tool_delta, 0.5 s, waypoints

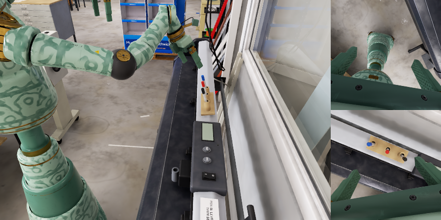R 107 380 892, 48 87 5, 43 -19 -88, 110. L -263 224 1016, 0 100 0, 61 0 -79, 110. Camera 721, 0 57 82, 100 0 0

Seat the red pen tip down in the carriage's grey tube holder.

R499503612499500499424 L500500500
